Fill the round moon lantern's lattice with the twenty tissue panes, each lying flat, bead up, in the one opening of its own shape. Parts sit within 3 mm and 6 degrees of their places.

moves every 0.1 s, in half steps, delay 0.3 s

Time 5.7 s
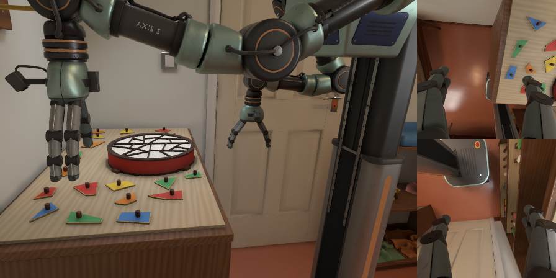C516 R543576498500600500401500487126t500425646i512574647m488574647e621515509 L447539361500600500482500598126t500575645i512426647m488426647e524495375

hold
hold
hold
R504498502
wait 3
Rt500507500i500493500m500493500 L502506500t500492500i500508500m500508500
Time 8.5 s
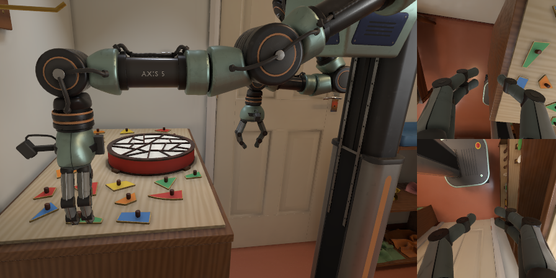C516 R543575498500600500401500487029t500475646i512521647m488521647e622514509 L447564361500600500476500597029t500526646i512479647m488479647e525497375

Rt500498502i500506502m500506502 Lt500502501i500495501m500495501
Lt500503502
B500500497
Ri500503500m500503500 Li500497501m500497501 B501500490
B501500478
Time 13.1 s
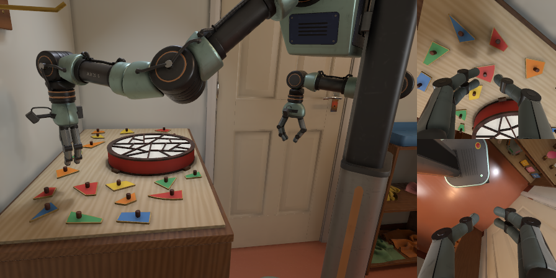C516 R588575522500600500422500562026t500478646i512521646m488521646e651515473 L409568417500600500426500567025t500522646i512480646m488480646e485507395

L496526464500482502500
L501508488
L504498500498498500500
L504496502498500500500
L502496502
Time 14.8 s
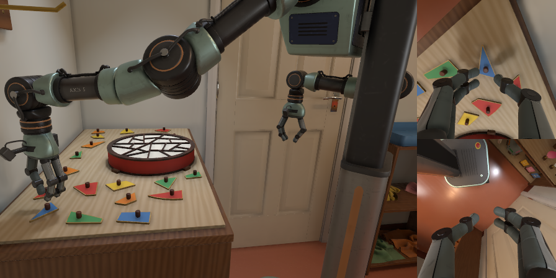C516 R588575522500600500422500562026t500478646i512521646m488521646e651515473 L406579402500600500411500546025t500522646i512480646m488480646e484505392

L504528502t500494500i500505500m500505500
L504520500t500495500i500505500m500505500
L502510500i500505500m500505500
Lt500496498i500502499m500502499
Lt500494497i500504498m500503498
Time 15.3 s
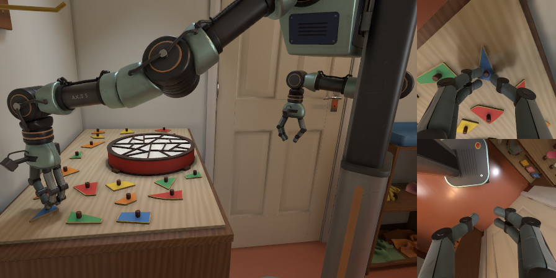C516 R588575522500600500422500562026t500478646i512521646m488521646e651515473 L407586402500600500411500546009t500513646i512487647m488487647e483505396

Lt500493497i500504498m500503498
Lt500495498i500506498
hold
L504496502m500501500
L504486502
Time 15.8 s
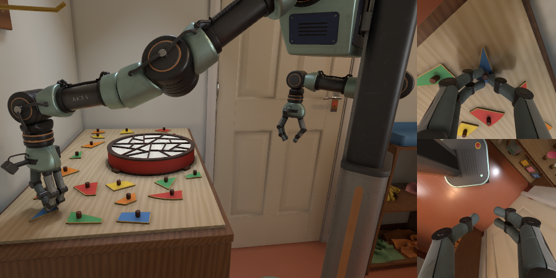C516 R588575522500600500422500562026t500478646i512521646m488521646e651515473 L407586402500600500411500546003t500509644i512487646m488492645e482504396

L504472504500504500500
L510448519500520500500
L522430538500538500500
L535422562500564500500
L544426584500586500500
L549448599500600500500
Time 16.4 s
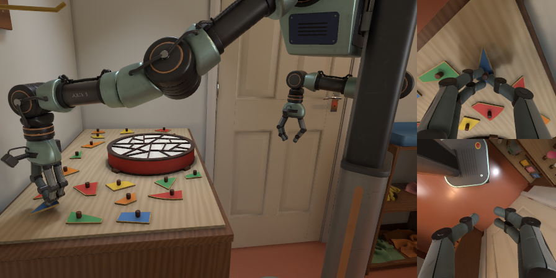C516 R588575522500600500422500562026t500478646i512521646m488521646e651515473 L408579405500600500416500554002t500509644i512487647m488492645e486507391

L552470605500604498500
L554488607500606498500
L552494603502606500500
L552498603502606500500
L552498603500608498500
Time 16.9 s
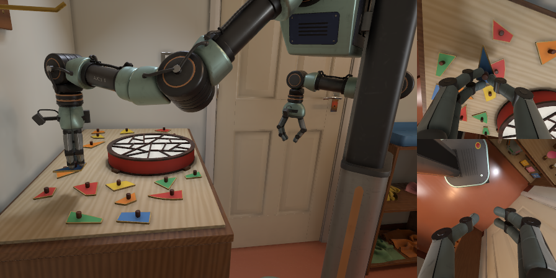C516 R588575522500600500422500562026t500478646i512521646m488521646e651515473 L419566427500600500480500598002t500509644i512487647m488492645e492514397

L552496601500604500500
L552496603502604500500
L554498605502608500500
L552498603500608500500
L549498599500604500500
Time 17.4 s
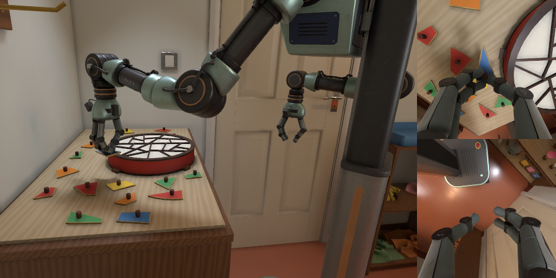C516 R588575522500600500422500562026t500478646i512521646m488521646e651515473 L432566453500600500566500575002t500509644i512487647m488492645e500521415

L547498593500596500500t500497499i500507497
L538498574500578500500
L530498553500558500500
L515498528500532500500
L507498511502514500500
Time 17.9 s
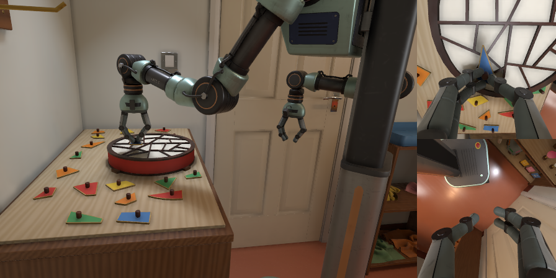C516 R588575522500600500422500562026t500478646i512521646m488521646e651515473 L444566479500600500600500495002t500510645i512488646m488492645e509522435

hold
hold
L502500498500500500500
hold
L502504500
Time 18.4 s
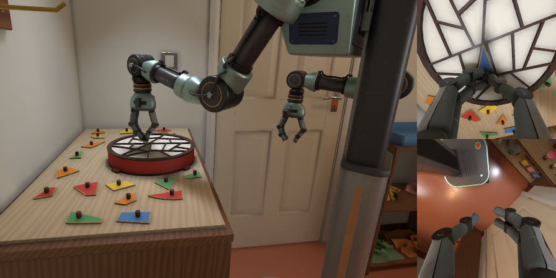C516 R588575522500600500422500562026t500478646i512521646m488521646e651515473 L447566484500600500597500474002t500510645i512488646m488492645e510521438

L502514498500502500500
L504524496500504500500
L504528496
L502524498
L502520498
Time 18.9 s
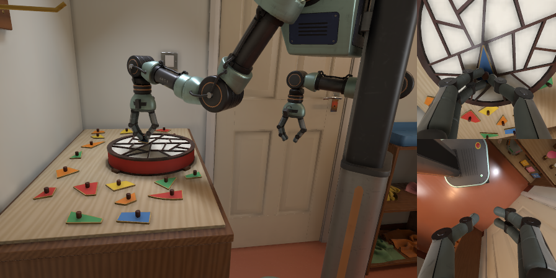C516 R588575522500600500422500562026t500478646i512521646m488521646e651515473 L447569484501600500596499473002t500510645i512488646m488492645e511522438

L502512498
hold
hold
hold
hold
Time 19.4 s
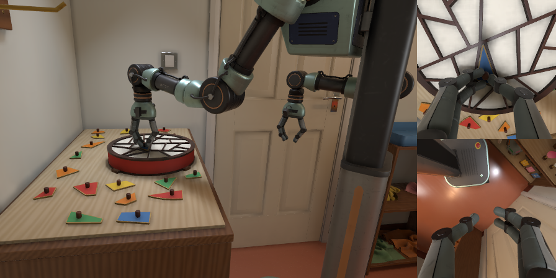C516 R588575522500600500422500562026t500478646i512521646m488521646e651515473 L447573484500600500596499472002t500510645i512488646m488492645e511522437

hold
L500498498
L500500496
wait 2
L502498498
Lt500498499i500505498
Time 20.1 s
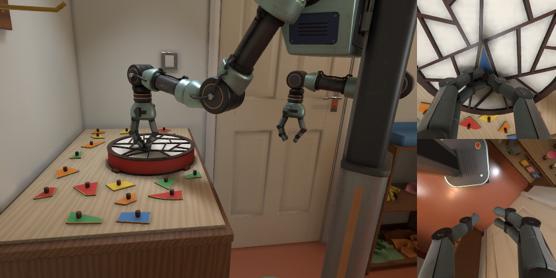C516 R588575522500600500422500562026t500478646i512521646m488521646e651515473 L447574484500600500596500472002t500510645i512488646m488492645e511522437

Lt500499500i500502500
L502496498t500501500i500499500m500499500
Lt500502500i500498500m500498500
L502494498t500503500i500497500m500496500
L502486498t500504500i500496500m500495500
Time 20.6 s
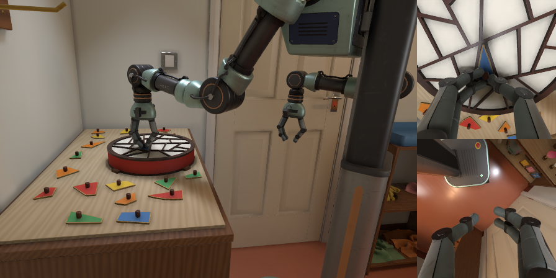C516 R588575522500600500422500562026t500478646i512521646m488521646e651515473 L447573484500600500596500472004t500511645i512487647m488492645e511522437

L502474496t500509500i500493500m500491501
L502460480i500495500m500492501
L503456457500498500500m500493501
L506468427500494500500m500496501
L507484403500492500500
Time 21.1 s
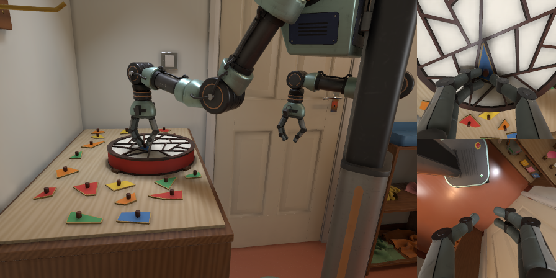C516 R588575522500600500422500562026t500478646i512521646m488521646e651515473 L447570483500600500596500472017t500517645i512482646m488485645e511522436

L508494388500492500500
L507498382500492500500
L507498382500492500500
L509500382500492500500
L509506382498490500500
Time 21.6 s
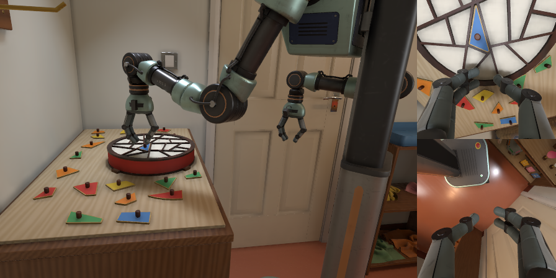C516 R588575522500600500422500562026t500478646i512521646m488521646e651515473 L448565461500600500597500477024t500521645i512480647m488480646e511527414

L509518382500490500500
L507538386500492500500
L508556392500492498500
L506558413500494498500
L505546439500496500500
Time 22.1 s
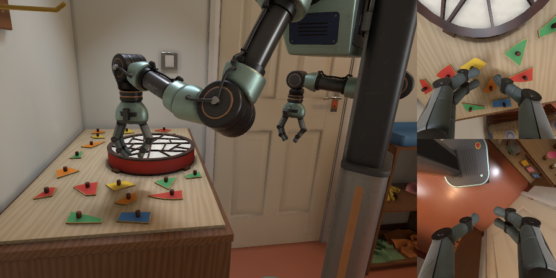C516 R588575522500600500422500562026t500478646i512521646m488521646e651515473 L450567432499600500599501485024t500521645i512480647m488480646e511520378

L504526467
L502512486
hold
hold
hold
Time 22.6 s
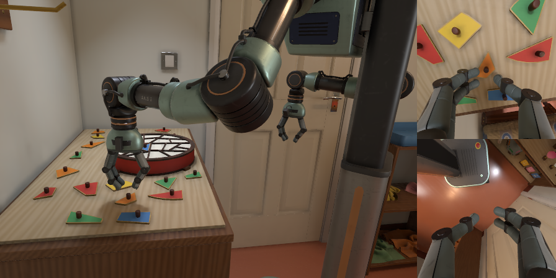C516 R588575522500600500422500562026t500478646i512521646m488521646e651515473 L451579414500600500599500489024t500521645i512480647m488480646e513513366

hold
hold
L502498502
L502498504
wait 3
L502508502t500496500i500505500m500504500
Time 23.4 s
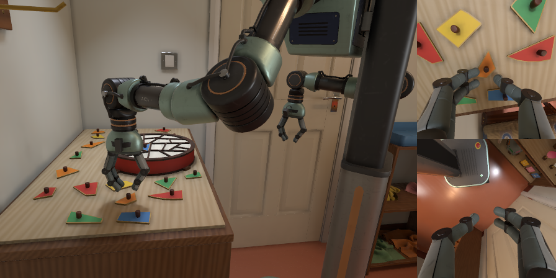C516 R588575522500600500422500562026t500478646i512521646m488521646e651515473 L451579415500600500599500489024t500521645i512480647m488480646e513513366

L502520504
L502530504t500496500i500505500m500504500
L502530502t500496500i500505500m500504500
L502520502t500496500i500505500m500504500
L502508500t500496500i500505500m500504500
Lt500496500m500504500
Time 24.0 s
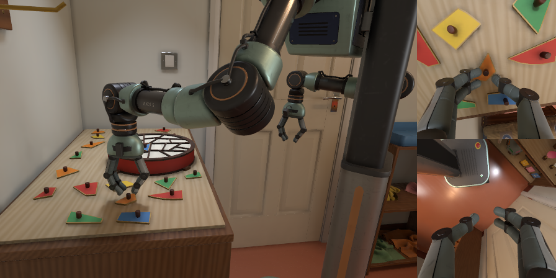C516 R588575522500600500422500562026t500478646i512521646m488521646e651515473 L451584415500600500599500489016t500517645i512484647m488484646e515516369

L502500500t500498499i500502499m500501499
Lt500496498i500504498m500503499
Lt500497499
Lt500499500i500501500m500501500
L502496502
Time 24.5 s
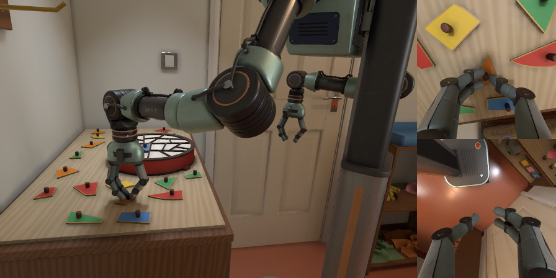C516 R588575522500600500422500562026t500478646i512521646m488521646e651515473 L451586415500600500599500489006t500512645i512489646m488489646e515517370

L502488502t500499500i500501500
L502474500500502500500t500498499
L502448500500510500500m500501499
L502428500500520500500i500502499m500502499
L500418502500534500500
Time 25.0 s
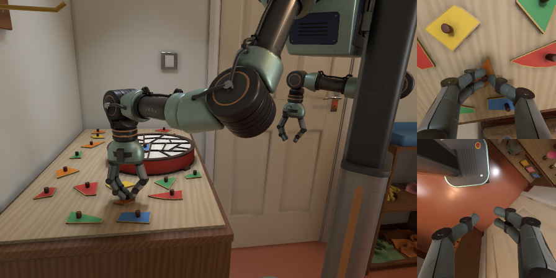C516 R588575522500600500422500562026t500478646i512521646m488521646e651515473 L451585415500600500599500489003t500511644i512491646m488489646e515516369

L502422500500540500500t500498500m500502500
L502440500500534500500
L502464500500522500500i500502500
L502484502
L502494502500504500500t500497499i500503499m500502499
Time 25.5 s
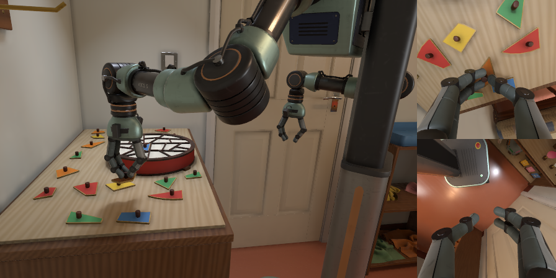C516 R588575522500600500422500562026t500478646i512521646m488521646e651515473 L451566415500600500593500463002t500510644i512492646m488490646e508505360

Lm500503499
Li500503499
Lt500497499 B500500499
B501501490
Li500503499m500503499 B502502473
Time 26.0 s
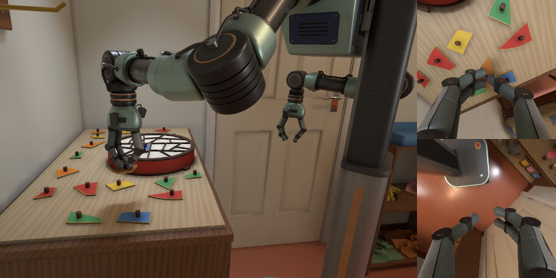C516 R588575522500600500422500562026t500478646i512521646m488521646e651515473 L451564415500600500591500458001t500509644i512492646m488490646e507504359

Lt500496498 B503503455
Lm500504499 B504503442
B505504435
B505504438
B504504448
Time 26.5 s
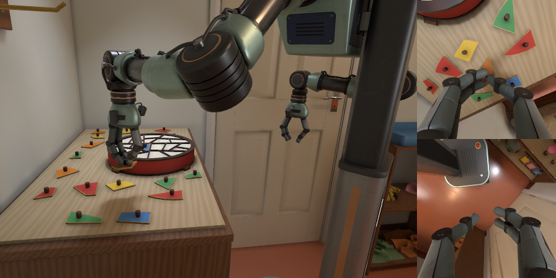C516 R594575522500600500428500569026t500478646i512521646m488521646e652515466 L448564427500600500587500451000t500509644i512494645m488491646e496504369

B502502464
B501501483
hold
hold
hold
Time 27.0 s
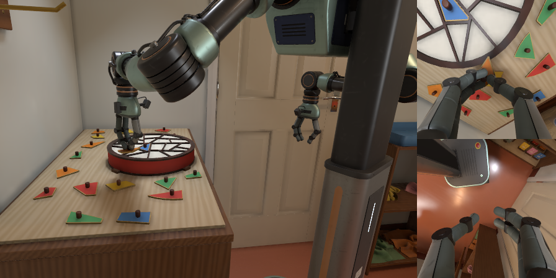C516 R604575520500600500441500581026t500478646i512521646m488521646e652515456 L443564454500600500576500436000t500509644i512494645m488491646e483504385

hold
hold
L500498516500512500500
L496498535500526500500
L490500570500552500500
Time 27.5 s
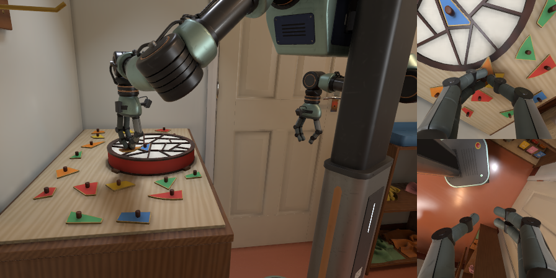C516 R604575520500600500441500581026t500478646i512521646m488521646e652515456 L443564454500600500577500436000t500509644i512494645m488491646e483504385

L485500598500574500500
L485498620500588500500
L484496627500594502500
L482496627500596502500
L482498629500598502500
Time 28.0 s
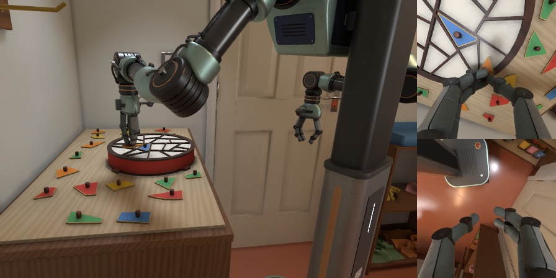C516 R604575520500600500441500581026t500478646i512521646m488521646e652515456 L440565473500600500537500407000t500509644i512494645m488491646e488520411

L482498627500600502500
L482498627500600502500
L484500606500584502500
L489506582500564502500
L493508549502540502500
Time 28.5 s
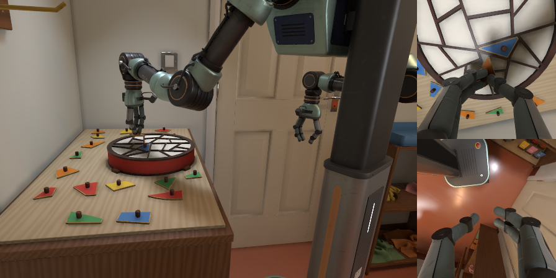C516 R604575520500600500441500581026t500478646i512521646m488521646e652515456 L435565506500600500454500411000t500509644i512494645m488491646e489518449

L498504520502518502500
hold
L502498498
L502498498500500500500
hold
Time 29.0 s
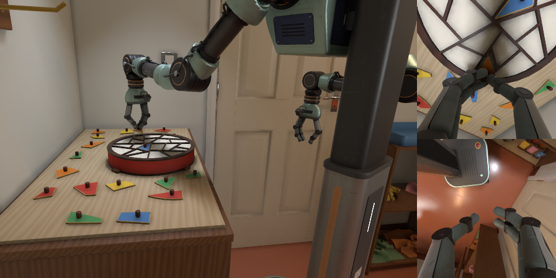C516 R604575520500600500441500581026t500478646i512521646m488521646e652514456 L434566518500600500428500430000t500509644i512494645m488491646e488512460

hold
L502506496500502500500
L503516492
L505526489500502500500
L503528492
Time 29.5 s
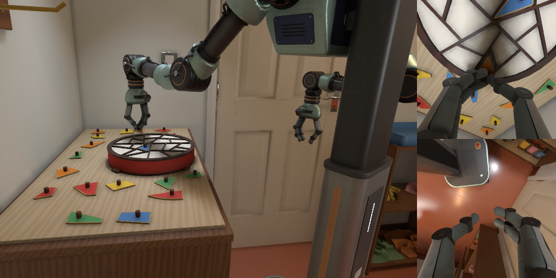C516 R604575520500600500441500581026t500478646i512521646m488521646e652514456 L434566518500600500428500431000t500509644i512494645m488491646e488512460

L504524496
L502516498
L502508500
hold
L502498500
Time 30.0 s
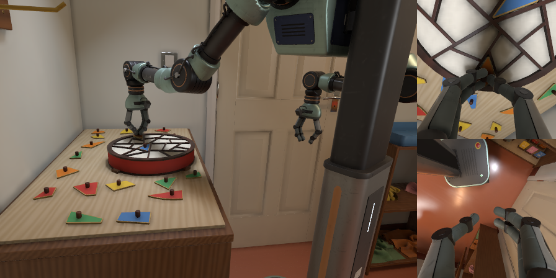C516 R604575520500600500441500581026t500478646i512521646m488521646e652514456 L434573516500600500427500431000t500509644i512494645m488491646e489513459

hold
hold
Lt500499499i500500499m500501499
L502496498t500505501i500493501m500495500
Lt500511501i500487501m500490500
L502494498t500512502i500486502m500489501
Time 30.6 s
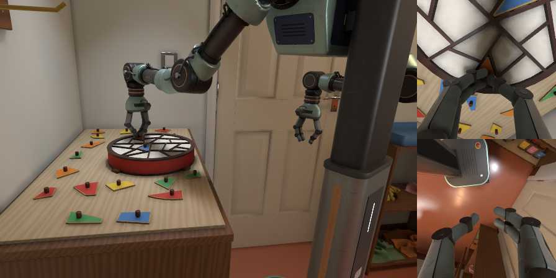C516 R604575520500600500441500581026t500478646i512521646m488521646e652515456 L434573516500600500427500431000t500509644i512494645m488491646e489513459

L502488498t500509501
L502478498t500504500i500496500
L498466482500504500500
L494456462500508500500
L488462431500514500500
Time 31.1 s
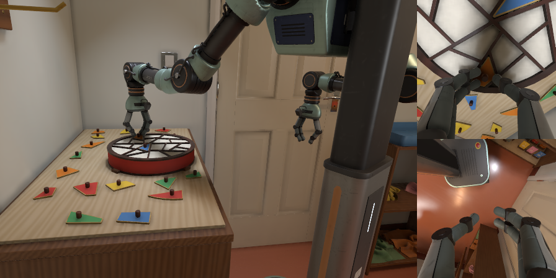C516 R604575520500600500441500581026t500478646i512521646m488521646e652515456 L434572516500600500427500431024t500521646i512480647m488480646e489513459

L483478405502518500500
L481492385500522500500
L478498380500522500500
L478500378500524498500
L478498380500524498500
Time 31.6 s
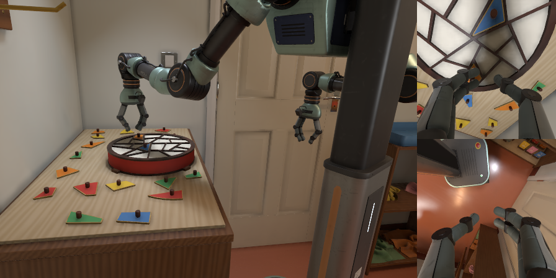C516 R604575520500600500441500581026t500478646i512521646m488521646e652514456 L431565501499600501420500440025t500522645i512480646m488479647e486518442

L480498377500524500500
L480498377500524500500
L480504377500524500500
L478510376500524500500
L480530379500522500500
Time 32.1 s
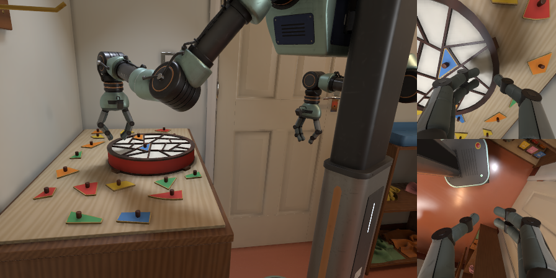C516 R604575520500600500441500581026t500478646i512521646m488521646e652515457 L425565470500600501409500458025t500522645i512480646m488479647e480514410

L481552383500522500500
L485558405500518500500
L488552427498514500500
L493532456498510500500
L498514482
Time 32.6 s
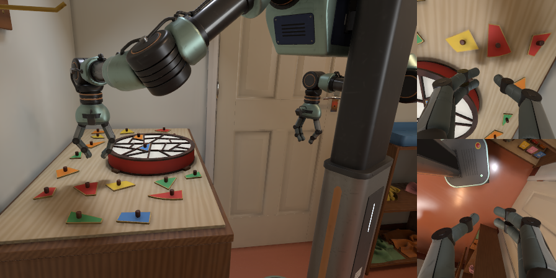C516 R604575520500600500441500581026t500478646i512521646m488521646e652515457 L419573440500600501403500477025t500522645i512480646m488479647e478500386

L501502494
hold
hold
hold
L502508502t500496500i500504500m500505500
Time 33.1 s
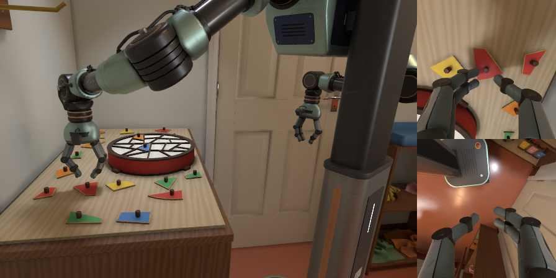C516 R604575520500600500441500581026t500478646i512521646m488521646e652515457 L418579432500600500402500483025t500522645i512480646m488479647e478499385

L502522502
L504530502t500496500i500504500m500505500
L502530500t500496500i500504500m500505500
L502522500t500496500i500504500m500505500
L502510500t500496500i500504500m500505500
Lt500496500i500504500m500504500
